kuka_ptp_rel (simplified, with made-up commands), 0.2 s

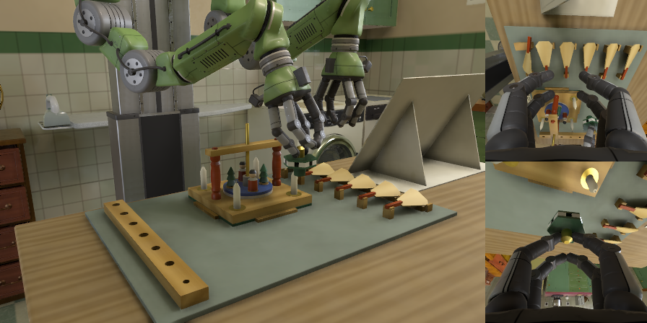R joints -28 7 31 76 140 108 66, 581 40 152, 41 11 -90, -27 96 0, 12, tips 19 -13 146, 18 15 146, -18 7 143, -18 -6 143. L joints 7 -17 70 62 70 -154 -119, 477 227 173, 0 -7 -100, 100 0 0, 38, tips 18 27 147, 18 -27 147, -18 -27 147, -18 27 147. Torso joints 828. Base. Camera 1112 -437 309, -82 52 -25, 54 84 -1

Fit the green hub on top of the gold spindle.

R: PTP_REL {A1 0.06, A2 -7.63, A3 7.05, A4 7.30, A5 -3.09, A6 9.54, A7 -10.30}
R: GRIP(0.0)
R: SET_thumb({thumb_x 0.0, thumb_y 1.8, thumb_z -1.0})
R: SET_index({index_x 0.0, index_y -3.0, index_z -1.5})
R: SET_middle({middle_x 0.0, middle_y -3.2, middle_z -1.3})
R: SET_ring({ring_x 0.0, ring_y 3.3, ring_z -1.3})
L: PTP_REL {A1 -0.01, A2 0.09, A3 -0.06, A4 -0.05, A5 -0.02, A6 0.02, A7 -0.01}
L: GRIP(38.0)
